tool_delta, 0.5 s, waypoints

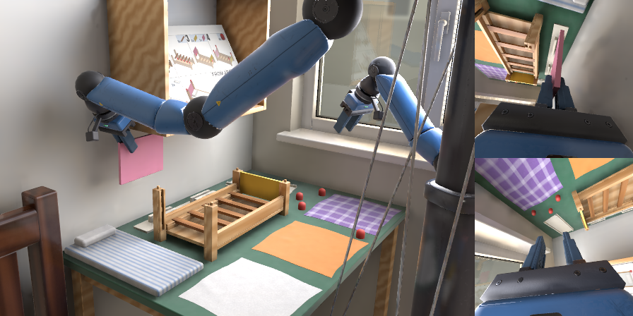R 337 343 1474, -31 84 45, -83 0 -56, 36. L -294 377 1321, 29 83 48, -84 -2 54, 12. Base. Camera 1399, 1 29 96, 100 -2 0

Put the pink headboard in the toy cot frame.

R500500500500500500500 L509393488454503448489 B500500500
